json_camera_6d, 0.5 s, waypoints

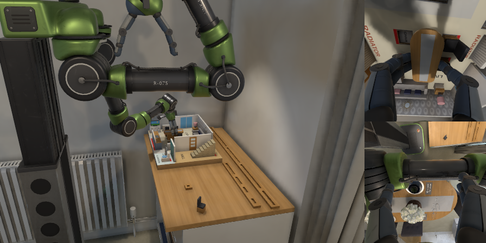R -95 -188 724, -1 93 37, 97 -8 21, 126, tips 0 -75 146, 12 74 147, -12 74 147. L -55 59 1736, 16 90 41, -22 -37 90, 49, tips 0 33 145, 12 -33 147, -12 -33 147. Base. Camera 1636, 1 -93 -37
{"right": {"position": [-0.095, -0.188, 0.724], "rotation": [-0.224, -0.365, 0.904, 0.975, -0.075, 0.211], "gripper": 0.126, "thumb": [0.000, -0.075, 0.146], "index": [0.012, 0.074, 0.147], "middle": [-0.012, 0.074, 0.147]}, "left": {"position": [-0.055, 0.059, 1.736], "rotation": [-0.962, 0.236, -0.135, -0.217, -0.371, 0.903], "gripper": 0.049, "thumb": [0.000, 0.033, 0.145], "index": [0.012, -0.033, 0.147], "middle": [-0.012, -0.033, 0.147]}, "base": [0.000, 0.000, 0.000]}

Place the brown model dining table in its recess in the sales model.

{"right": {"position": [-0.095, -0.188, 0.723], "rotation": [-0.224, -0.365, 0.903, 0.975, -0.075, 0.211], "gripper": 0.126, "thumb": [0.000, -0.075, 0.146], "index": [0.012, 0.074, 0.147], "middle": [-0.012, 0.074, 0.147]}, "left": {"position": [-0.056, 0.065, 1.738], "rotation": [-0.963, 0.233, -0.138, -0.217, -0.361, 0.907], "gripper": 0.035, "thumb": [0.000, 0.023, 0.143], "index": [0.012, -0.025, 0.145], "middle": [-0.012, -0.025, 0.145]}, "base": [0.000, 0.000, 0.000]}
